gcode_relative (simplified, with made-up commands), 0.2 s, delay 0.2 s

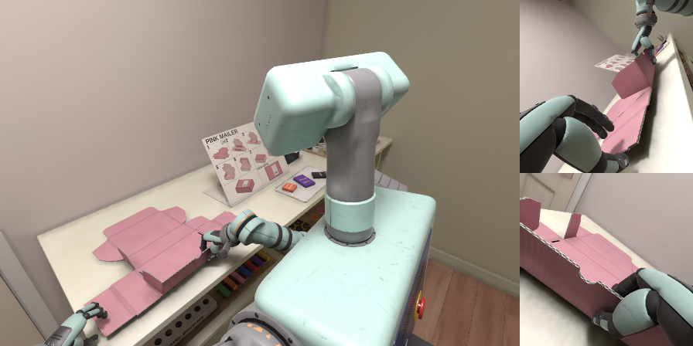R 450 -40 41, 17 21 -96, 98 -4 17, 0, tips 13 35 103, 18 44 104, 5 45 104. L 489 258 38, 27 -51 -82, -39 72 -57, 31, tips 13 -18 104, 18 -61 105, 4 -61 105. Base. Camera -26 303 632, 55 -69 -47, -78 -62 0

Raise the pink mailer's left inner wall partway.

T1 G91 G1 X-0.1 Y-0.2 Z-0.9
T2 G91 G1 X4.4 Y-13.4 Z-0.5
